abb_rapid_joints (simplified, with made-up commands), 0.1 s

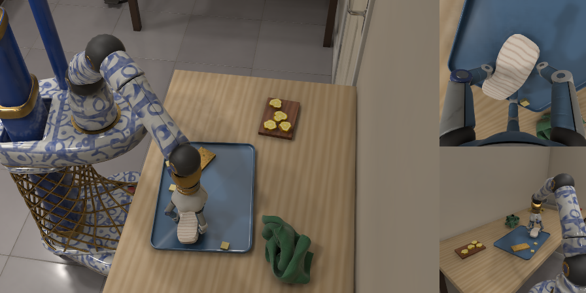R joints 56 37 4 83 -3 60 -53, 377 -427 35, 0 0 -100, 100 2 0, 57, tips 0 -37 147, 31 20 147, -30 19 147. Torso joints 468. Base. Camera 466 -1212 1274, -1 64 -77, 100 -3 -3
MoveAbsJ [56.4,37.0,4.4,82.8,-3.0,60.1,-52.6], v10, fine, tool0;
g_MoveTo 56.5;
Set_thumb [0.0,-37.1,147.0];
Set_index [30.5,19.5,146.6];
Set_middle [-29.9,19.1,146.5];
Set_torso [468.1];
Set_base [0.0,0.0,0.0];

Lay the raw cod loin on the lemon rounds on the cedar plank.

MoveAbsJ [54.3,31.8,4.7,88.4,-2.9,55.7,-49.8], v300, fine, tool0;
g_MoveTo 41.7;
Set_thumb [0.0,-31.0,145.7];
Set_index [27.1,15.9,145.6];
Set_middle [-26.8,15.7,145.6];
Set_base [0.0,-0.1,0.0];
